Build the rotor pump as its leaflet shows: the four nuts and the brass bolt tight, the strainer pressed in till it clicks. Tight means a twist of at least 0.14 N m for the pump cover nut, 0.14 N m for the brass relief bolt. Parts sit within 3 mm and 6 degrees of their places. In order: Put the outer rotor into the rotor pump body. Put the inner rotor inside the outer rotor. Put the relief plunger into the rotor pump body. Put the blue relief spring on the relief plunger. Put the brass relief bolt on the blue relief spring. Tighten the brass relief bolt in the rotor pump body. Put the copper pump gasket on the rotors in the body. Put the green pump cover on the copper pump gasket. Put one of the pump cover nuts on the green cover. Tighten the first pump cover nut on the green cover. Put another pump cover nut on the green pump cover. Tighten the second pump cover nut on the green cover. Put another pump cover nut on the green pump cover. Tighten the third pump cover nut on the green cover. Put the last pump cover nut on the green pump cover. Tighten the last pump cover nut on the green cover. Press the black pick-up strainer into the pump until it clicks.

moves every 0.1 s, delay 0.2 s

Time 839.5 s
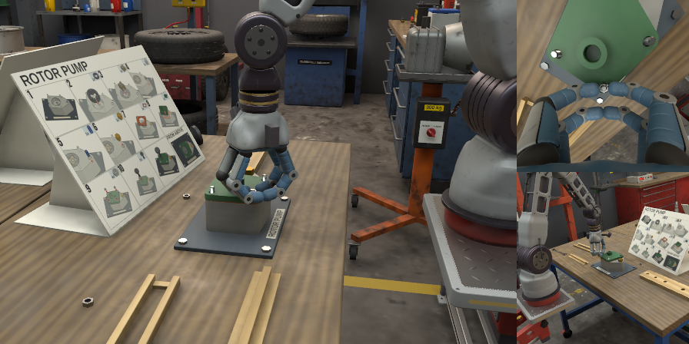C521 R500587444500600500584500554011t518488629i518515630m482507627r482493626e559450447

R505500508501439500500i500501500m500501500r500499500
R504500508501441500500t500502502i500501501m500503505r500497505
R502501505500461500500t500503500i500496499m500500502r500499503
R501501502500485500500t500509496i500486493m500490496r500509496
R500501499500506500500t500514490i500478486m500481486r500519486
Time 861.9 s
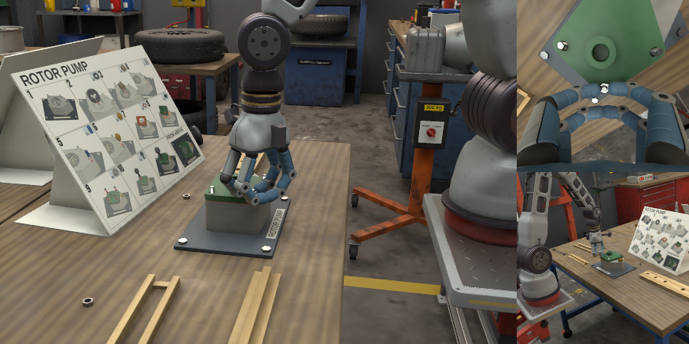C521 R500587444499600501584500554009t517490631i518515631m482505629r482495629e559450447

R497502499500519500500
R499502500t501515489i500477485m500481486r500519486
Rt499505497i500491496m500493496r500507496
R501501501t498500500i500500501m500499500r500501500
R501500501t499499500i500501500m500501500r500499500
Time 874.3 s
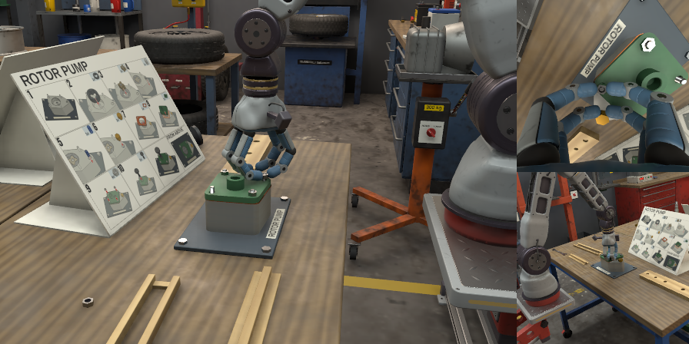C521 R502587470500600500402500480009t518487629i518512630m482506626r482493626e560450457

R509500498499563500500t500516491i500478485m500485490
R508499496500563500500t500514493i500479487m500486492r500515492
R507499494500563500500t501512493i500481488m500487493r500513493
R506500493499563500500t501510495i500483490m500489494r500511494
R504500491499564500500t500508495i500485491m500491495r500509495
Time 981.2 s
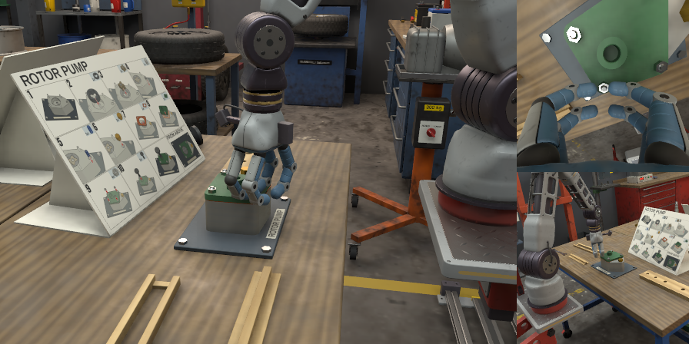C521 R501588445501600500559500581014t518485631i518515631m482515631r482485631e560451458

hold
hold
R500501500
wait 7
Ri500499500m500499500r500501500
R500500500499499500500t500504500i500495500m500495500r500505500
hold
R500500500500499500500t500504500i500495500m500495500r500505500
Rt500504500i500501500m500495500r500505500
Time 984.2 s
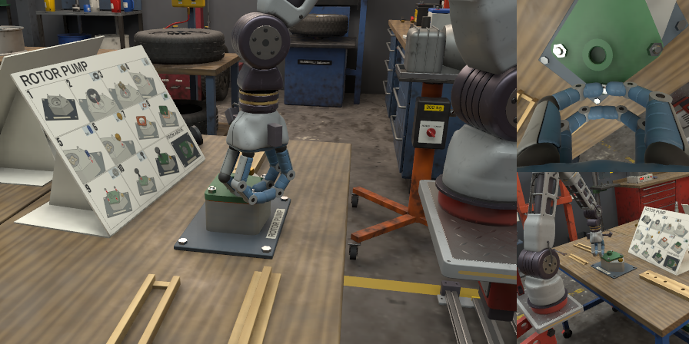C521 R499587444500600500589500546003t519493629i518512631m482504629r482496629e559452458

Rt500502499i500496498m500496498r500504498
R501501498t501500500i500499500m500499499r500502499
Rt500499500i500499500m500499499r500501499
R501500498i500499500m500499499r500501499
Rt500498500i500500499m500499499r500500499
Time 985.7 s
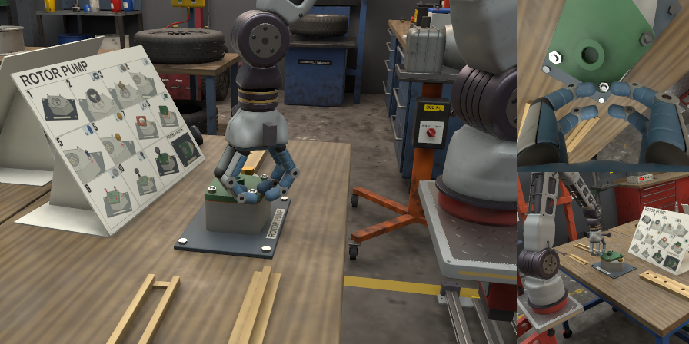C521 R500584445500600500590500545017t519484631i518517631m482515630r482484630e564450459

R515495538501465500500
R514499537501466500500
R509511527501476499500
R505521514501487499500
R502519505
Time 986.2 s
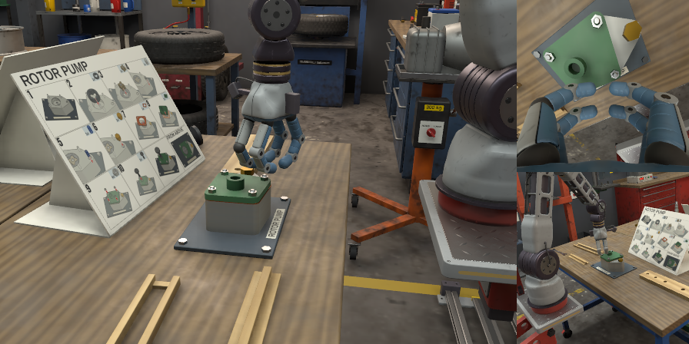C521 R506580462500600500554500584016t519484630i518516631m482516630r482484630e570447466

hold
R499501500500500501500
hold
hold
R500503499
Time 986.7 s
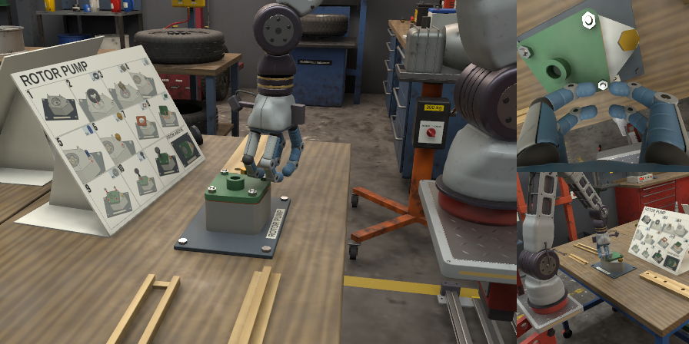C521 R507585464500600500550500587016t519484630i518516631m482516630r482484630e566448466

R500506499t500501500i500499500m500499500r500501500
R500507500t500502499i500497499m500497499r500502499
R501505500t500501500i500499500m500499500r500501500
R500504500
Rr500500501
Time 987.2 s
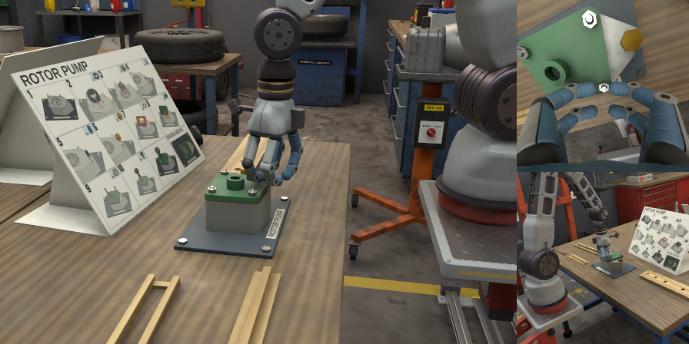C521 R507587463500600500550500586013t519485630i518515630m482514630r482485630e565449466

R500502500
hold
hold
hold
hold
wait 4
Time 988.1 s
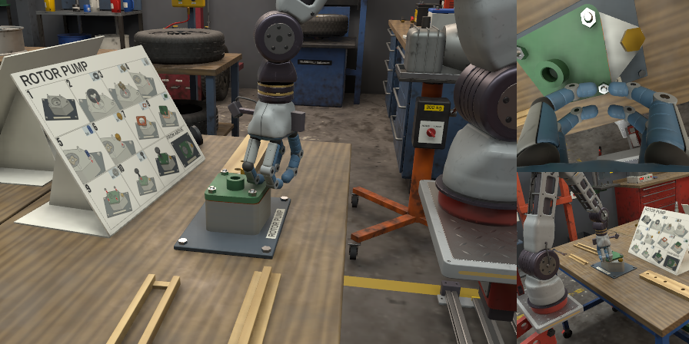C521 R507588463500600500550500586013t519486630i518515630m482514630r482485631e564449466

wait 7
R500500500500499500500t500503500i500497500m500497500r500503500
Rt500504500i500496500m500495500r500505500
R500500500500499500500t500504500i500495500r500505500
Rt500504500i500495500m500495500r500505500
Ri500499500m500495500r500505500
Rt500503500i500500499m500495500r500505500
Rt500502498i500494496m500496497r500505497
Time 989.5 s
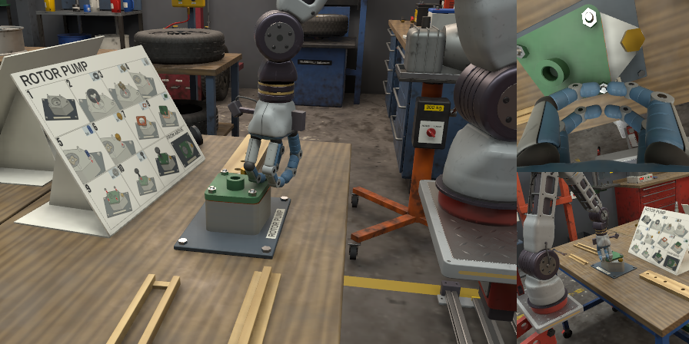C521 R507587463500600500549500587007t519490631i518513631m482508630r482492631e565449466

Rt500509494i500482490m500486490r500514490
Rt500516488i500473481m500478482r500522481
Rt500518487i500471479m500477481r500523481
Rr500523481
R499500500500501499500t500518486m500477482
R499501498500510499500i500471478
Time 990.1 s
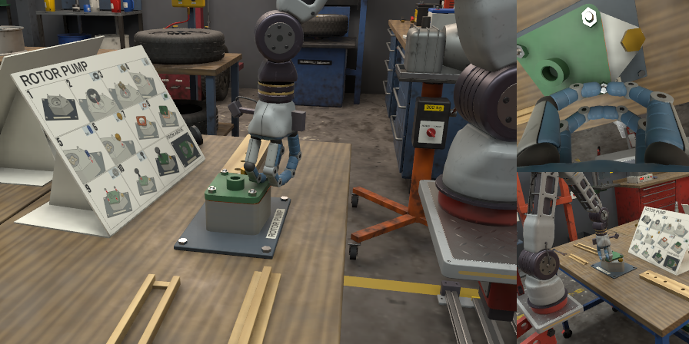C521 R507587463500600500549500587006t519491630i518513631m482504628r482496628e565449466

R498501497500520500500
R497501497500526500500
R497501497499527500500
R497501497499527500500
R496501497500527500500
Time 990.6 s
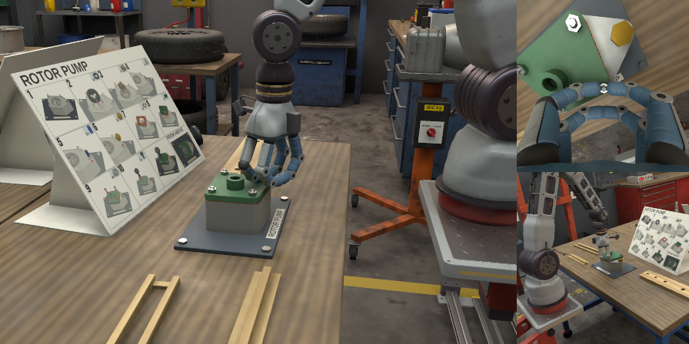C521 R506587462500600500573500568007t519490631i518513631m482504628r482495629e564449465

R496502498500527500500
R496502498499525500500
R497502499499517500500
Rt499515489i500475484m500482487r500519487
Rt500506497i500490496m500493497r500507497
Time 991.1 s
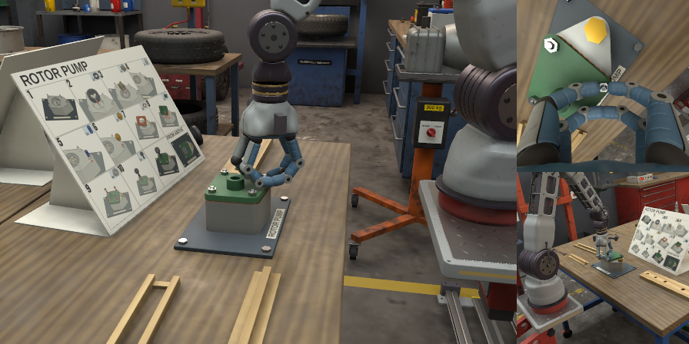C521 R504587461500600500594500534009t519489631i518514632m482504628r482495629e563450465

R500501499t501500500i500499500m500499500r500501500
Rt500499500i500501500m500500499r500500499
R500500500t500498500m500500499r500500499
Ri500501500m500500499
Rt500497500i500502500m500503500r500497500
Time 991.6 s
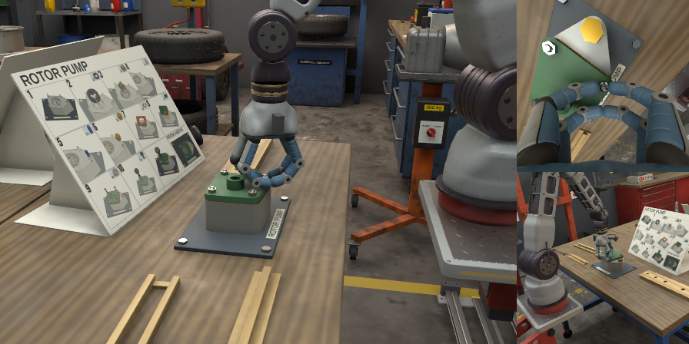C521 R504587461500600500595500532011t519488631i518515632m482506629r482493630e563450465

Rt500496499i500504499m500507500r500493500
R500500500i500503499m500507501r500493500
Rt500499500i500501499m500506501r500495501
Rt500501500i500498499m500503501r500497501
R500497501t500499500i500499500m500503501r500497501
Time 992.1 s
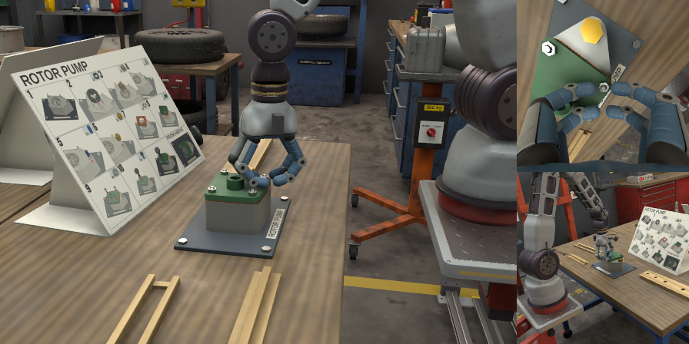C521 R504587461500600500595500532019t519484631i518518631m482513629r482487630e563450465

R498482504501495500500t500496500i500503500m500506501r500494501
R494469509501488500500t500493500i500507500m500508501r500492500
R487473519501475501500i500505500
R481489528502462501500m500504500r500496500
R479499533503455502500
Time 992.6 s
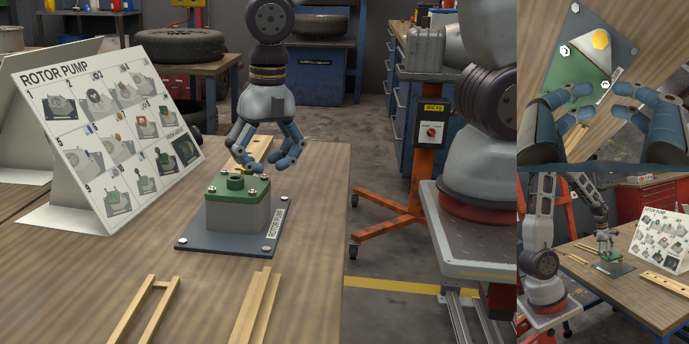C521 R502578465499600500588500548028t519478631i518522631m482521631r482479630e569448467

R479502533503453502500
R480502532502453502500
R481503531502453503500
R483503531502453503500
R484502531501453503500
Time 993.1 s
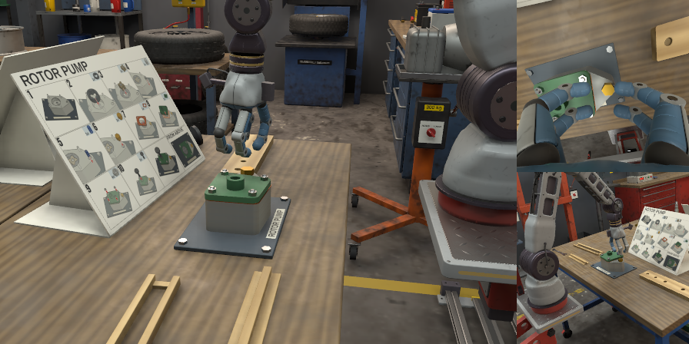C521 R491579481495600501526501597030t519477631i518523631m482523631r482477631e562450472

R485502531501453503500
R486502532500453503500
R486503532500453503500
R487503533499453502500
R489502533499453502500
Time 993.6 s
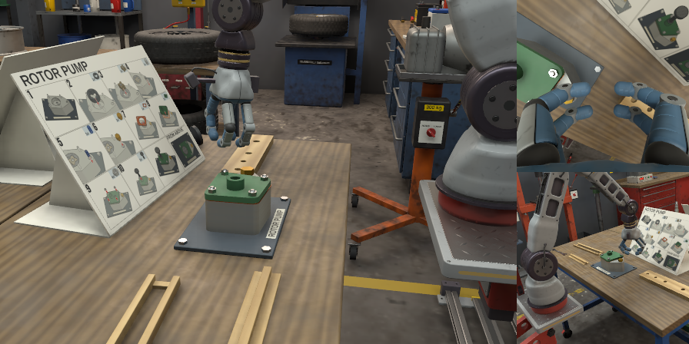C521 R483580497491599494446500584030t519477631i518523631m482523631r482477631e556454481

R490502534498453501500
R491502535498453501500
R490503536498453501500
R491503537498453501500
R491503538498453500500
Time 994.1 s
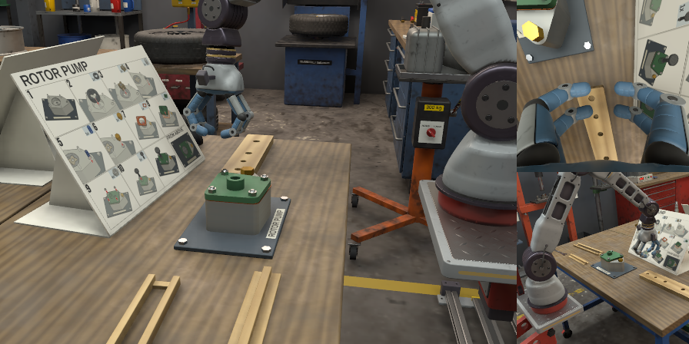C521 R478581515497599485402500518030t519477631i518523631m482523631r482477631e548461493

R490502539498453499500
R490502540499453499500
R490503542499454498500
R489503543499454498500
R488503543499453498500
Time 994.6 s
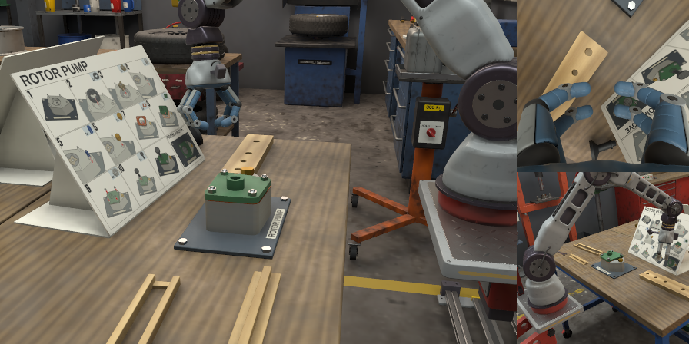C521 R473582535512598484420500440030t519477631i518523631m482523631r482477631e537472504

R487502543499453498500
R486503544500453497500
R485503545500453497500
R484502544501453497500
R484503544501454497500
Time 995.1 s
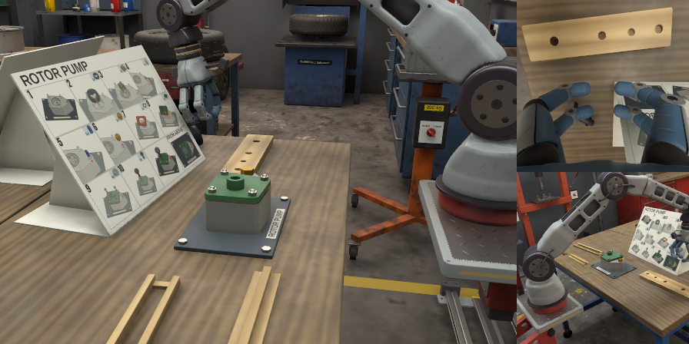C521 R467583558524597497490499400030t519477631i518523631m482523631r482477631e527488513

R484508539502459497500
R486513533502465498500
R491510519501479499500
R496504507501491500500
hold
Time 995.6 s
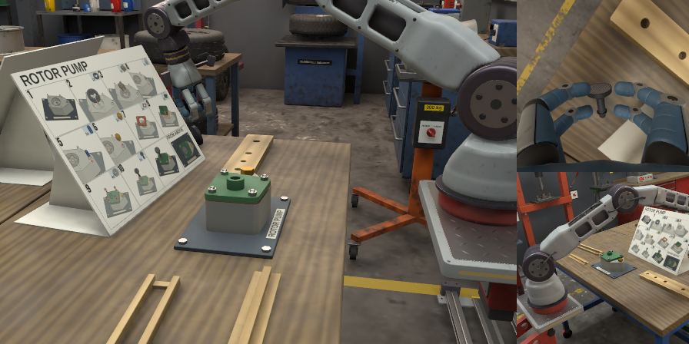C521 R460587576525596514552499415030t519477631i518523631m482523631r482477631e522501518

hold
hold
hold
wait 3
R500510499
R500521498500499500500
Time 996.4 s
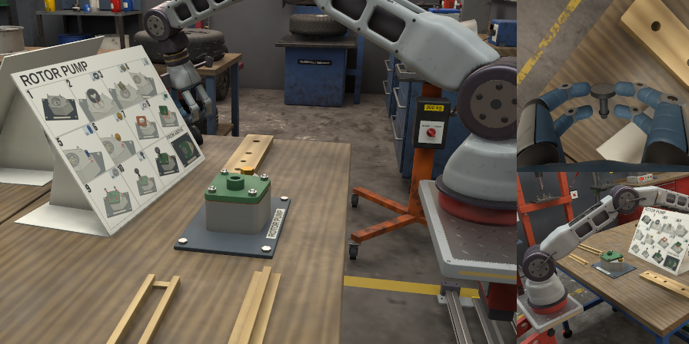C521 R460587576524596515553500415030t519477631i518523631m482523631r482477631e522500518

R499525499
R499521500
R500521500
R500519500t500504500i500498500m500498500r500502500
R500512500t500507500i500495500m500495500r500505500
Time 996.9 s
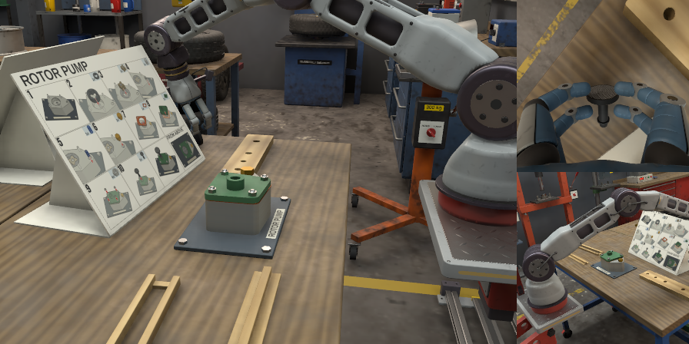C521 R460598576524596515554500416030t519477631i518523631m482523631r482477631e520504519

R500505500i500495500m500495500
R500500500500499501500i500495500m500495500r500505500
R500500500i500495500m500495500r500505500
Rt500502500i500495500m500495500r500505500
Rt500502500i500495500m500495500r500505500
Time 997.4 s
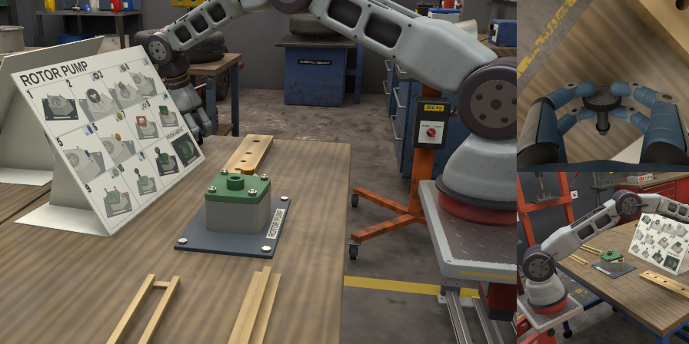C521 R460601576523596516555500416016t519484631i518516631m482516631r482484631e520505519

Rt500503500i500495500m500500499r500500499
Rt500504500m500500499r500500499
Rt500501500i500499500m500499499r500501499
Rt500501498i500496497m500493497r500507497
Rt500505495i500489493m500486493r500514493
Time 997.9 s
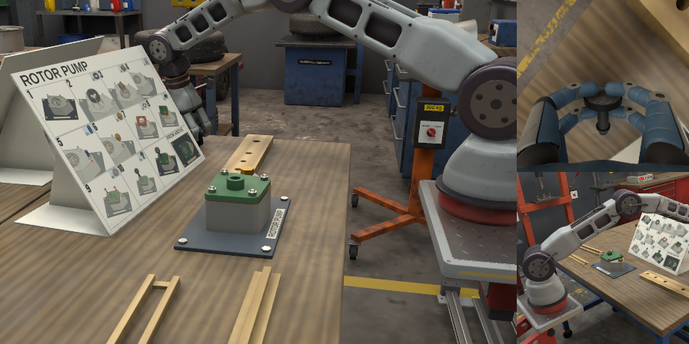C521 R460601576523596515555500416006t519488631i518510631m482515631r482485631e520505519

Rt500510493i500484489m500480488r500520488
Ri500486491m500480488r500520488
Rt500505497i500491494m500482489r500518489
R500499500t499501500i500497498m500488493r500512493
R500496500t499496502i500503501m500494497r500506497
R500491500t500494503i500506503m500497499r500503499
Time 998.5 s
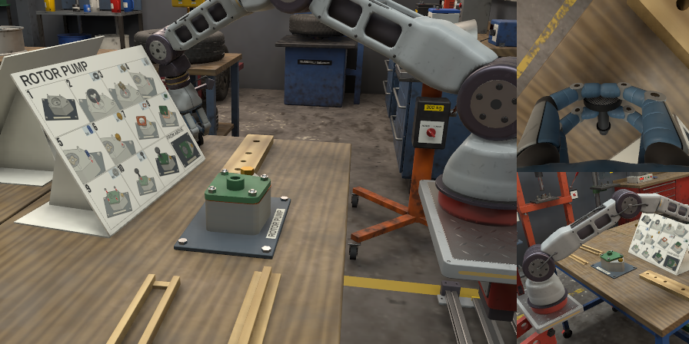C521 R460601576523596516555500416000t519492627i518504626m482514630r482486630e520505519

R500476500
R500461500t500502499i500498499m500491496r500509496
R500452500500501500500t500508495i500489493m500484491r500516491
R500453499t500511493i500485490m500480487r500520487
R500453499t500507496i500489493
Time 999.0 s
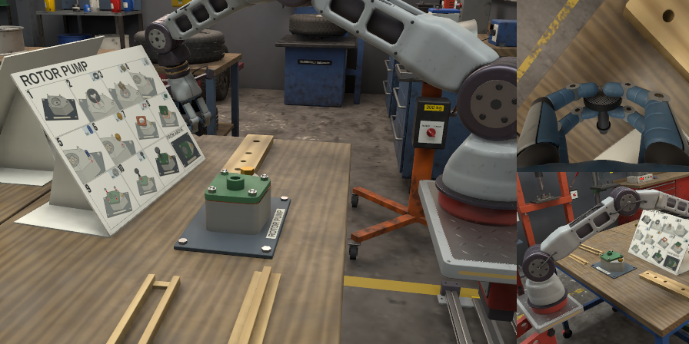C521 R459590576523596516555501416002t518489629i518506628m482514631r482486631e522499518

R501453499t500503499i500495497m500485491r500515491
R503454494500504499500t500498502i500501501m500491496r500509496
R505457486501510498500t500494503i500506503m500497498r500503498
R509468471501520496500i500506503
R513482458501529494500t500499500i500502501m500494497r500506497
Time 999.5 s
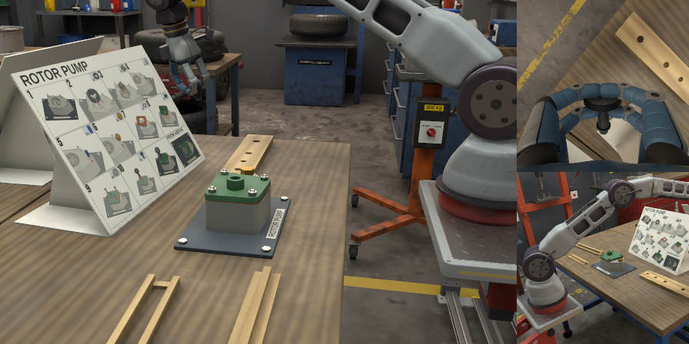C521 R461564573525596514549500413000t519489628i518505627m482514631r482486631e525492515

R515493450501534493500t500505497i500494496m500488493r500512493
R514499449501535493500t500510494i500487491m500482489r500519489
R514502449500535493500t500510495i500486491m500480487r500520487
R512503449498536493500t500505497i500492495m500482489r500518489
R512503449497536493500t500500501i500498499m500488494r500512494
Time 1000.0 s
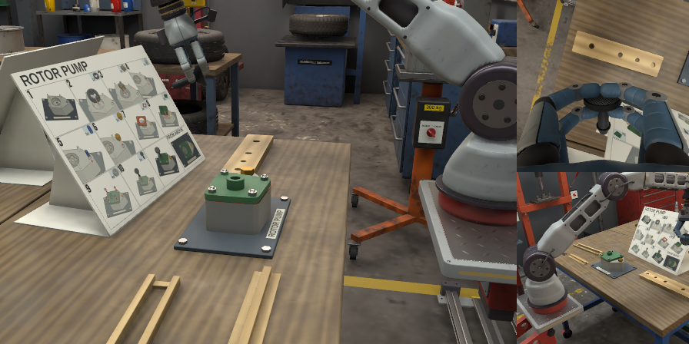C521 R467559552538592501501501400000t519492626i518504626m482514630r482486630e526485507

R511503449496535492500t500496502i500504502m500494497r500506497
R511502448495535491500t500494503i500507503m500497499r500503499
R510503447493535490500i500506503
R510502447490534490500t500502499i500498498m500491495r500509495
R510502446488533490500t500508495i500489493m500484490r500516490
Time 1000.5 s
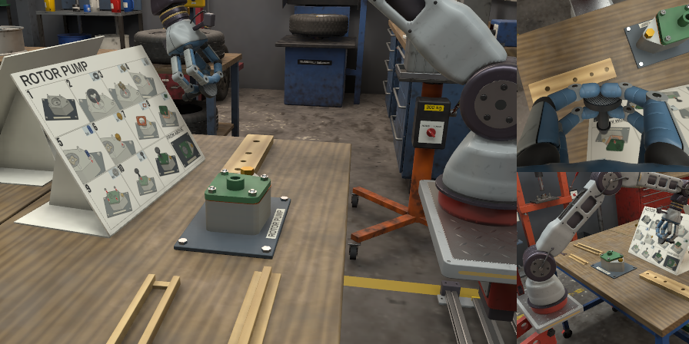C521 R473560525542586472444501417005t519487629i518508628m482514631r482486631e529479502

R511502446485532490500t500511494i500484490m500480487r500520487
R512502446483531490500i500488493
R513502446479529491500t500503499i500495497m500485491r500515491
R514502446476527492500t500498501i500501500m500491495r500509495
R515503446474525494500t500494503i500506503m500497499r500503499
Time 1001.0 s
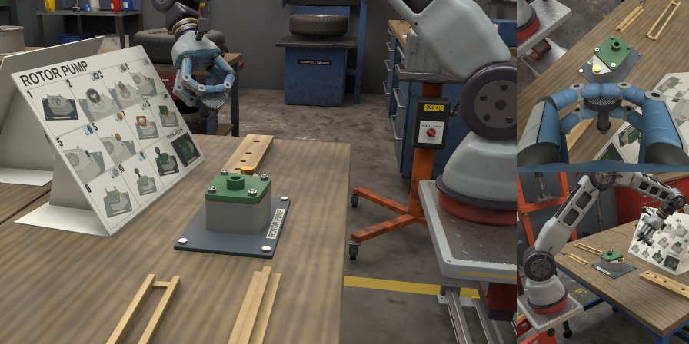C521 R479560493528565429407500464000t519492627i518503626m482514630r482486631e536472501

R516503447472523495500i500506503
R518504447470522498500t500499501i500502501m500494497r500506497
R518506448470521499500t500505497i500493496m500487493r500513493
R518510453473519501500t500510494i500486491m500481488r500519488
R515514461478516502500t500510494i500486491m500480487r500520487
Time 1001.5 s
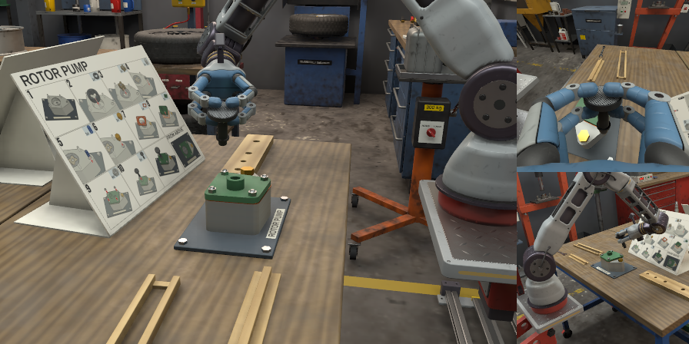C521 R486560467501526403400500499004t519487629i518508628m482514631r482486631e538470500

R509511477486511502500t500505498i500493496m500482489r500518489
R504505490t500500501i500498499m500488493r500512493
Rt500496502i500504502m500494497r500506497
Rt500494503i500506503m500497499r500503499
Rt500496502
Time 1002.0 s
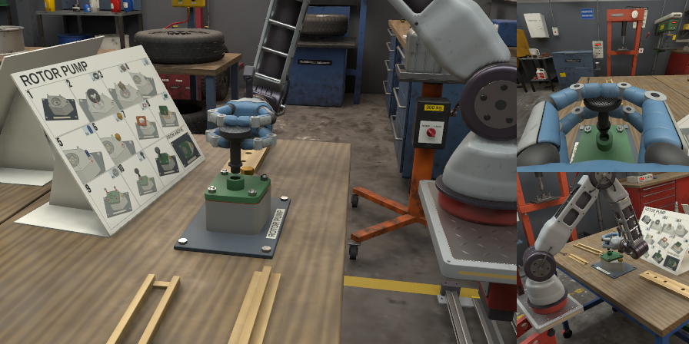C521 R490563454481500402402500519000t519490628i518504627m482514631r482486631e533474501

R500501501501500500500t500502499i500497498m500491495r500510495
R500505501502500501500t500508495i500489493m500484490r500516490
R500508500503499501500t500511493i500485490m500480487r500520487
R499509500t500507496i500490494m500481488r500519488
R500508500501500500500t500502499i500497498m500486492r500514492
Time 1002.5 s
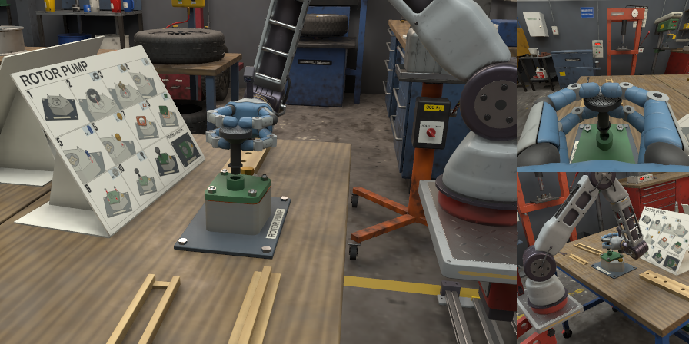C521 R490564454481501402402499519000t519491627i518503626m482514631r482486631e533475501

R500509500t500497502i500502501m500493496r500508496
R500508500t500494503i500506503m500497498r500503498
Ri500506503
Rt499500500i500501500m500493496r500507496
Rt500507497i500492495m500486493r500514493
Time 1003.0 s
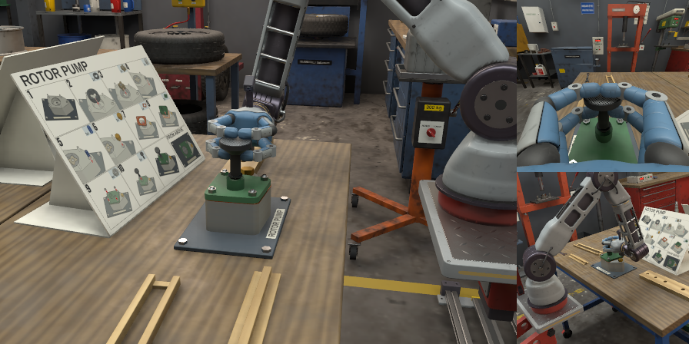C521 R490568454482503402402499518003t519487629i518507628m482514630r482486630e531477502

Rt500511493i500485490m500480488r500520488
Rt500509495i500487492
R500502499t500504498i500493496m500482490r500517490
R500505499t500500501i500498499m500488494r500512494
R500508499t500496502i500504502m500494498r500505498
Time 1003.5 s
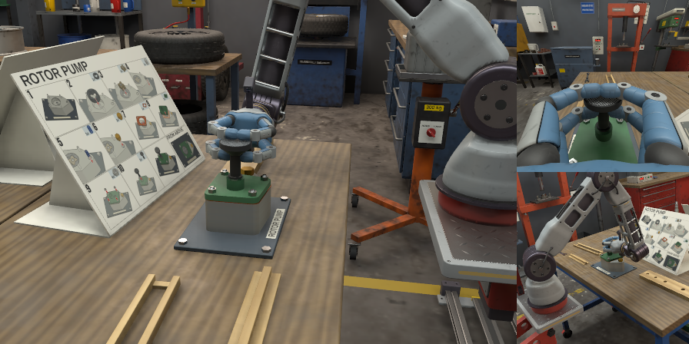C521 R490568454482503402402499518000t518492627i518504626m482514630r482486630e531477502

R500511500t500494503i500506503m500496499r500503499
R500510499t500498500i500503501m500493497r500506497
Rt500502499i500497498m500488494r500512494
Rt500506497i500491495m500482490r500517490
Ri500491494m500482489r500518489
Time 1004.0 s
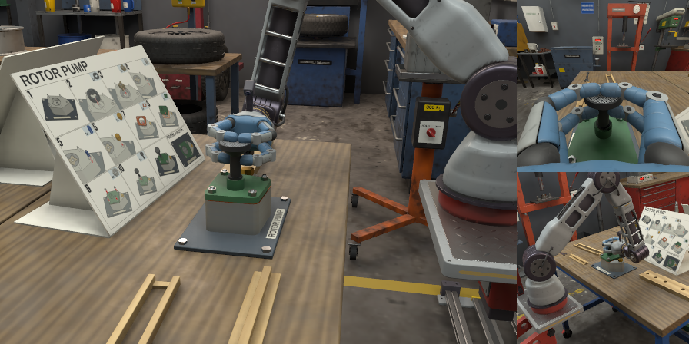C521 R490570454482503402402498518000t519490628i518505626m482514630r482486630e530478502

Rt500506497i500491495r500517490
R500504499t500505497i500492496m500483490
R500499499
R500497499
Rt500504498i500493496m500484491r500516491
Ri500494496
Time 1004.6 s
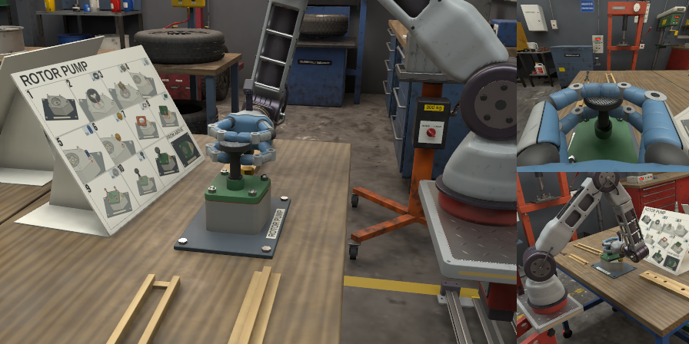C521 R490569454482504402402499518000t519491627i518503626m482514630r482487630e531478502

Rr500515491
Rr500515492
Rt500501499i500497498m500487493r500512493
R500499499t500494502i500508502m500497497r500502497
Rt500486503i500518504m500508500r500492500
Rt500485504i500521505m500511501r500489501
Rt500487503i500517503m500512502r500488502
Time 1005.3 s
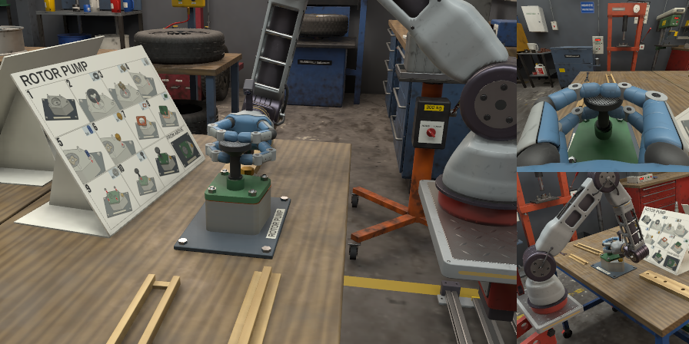C521 R490569454482503402402499518009t519485629i518510628m482515629r482485629e530478502

Rt500495501i500508501m500506501r500494501
Rm500502500
Rt500501499
Ri500499500
hold
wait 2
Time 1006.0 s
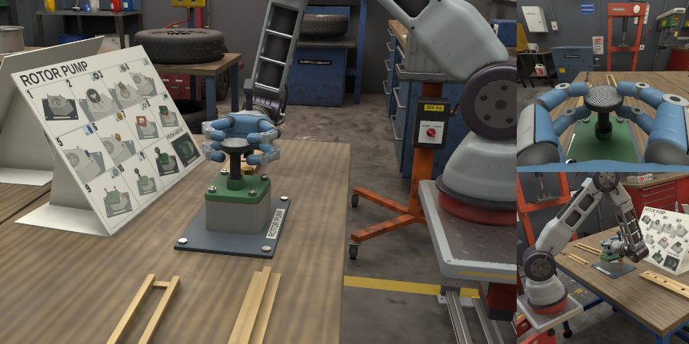C521 R490569454482503402402499518034t519475631i518525631m482525631r482475631e530478502

R500501500
hold
R500501500
R500501500i500501500
R501501505t499496500i500504500m500504500r500496500
R503501513t499492501i500509501m500507501r500493501
R504501520t499487506i500513505m500510505r500490505
R504501521t500488508i500515508m500509507r500490507
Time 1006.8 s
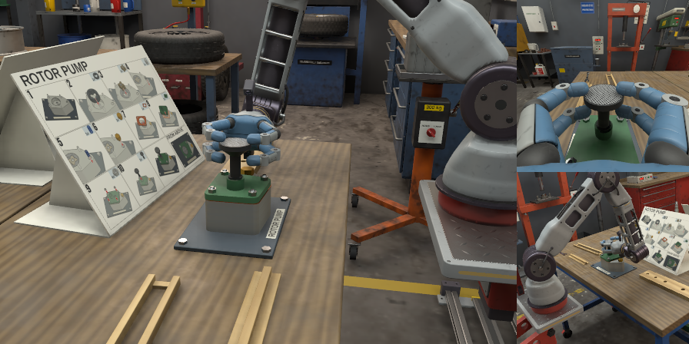C521 R490570455482503402402499518039t518472631i518527631m482527631r482473631e531478504

R504499521t500495506i500507506m500506506r500494506
R503497520t501500502i500501503r500497503
R504487521t501501501i500497500
R504474521t500501500
R505463521
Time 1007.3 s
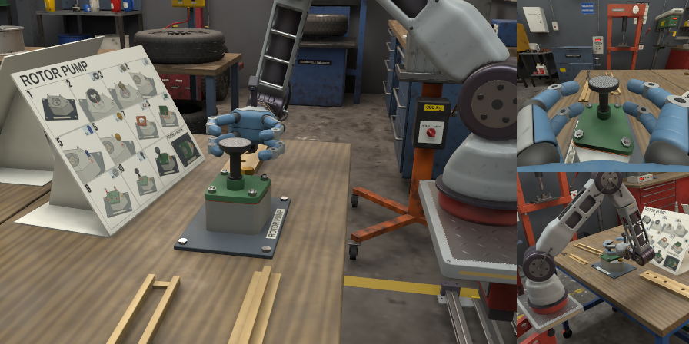C521 R492568467482503402402499518062t519461639i518540639m482538639r482462638e534478510

R504459519i500499500
R503468514
R501484507
hold
hold
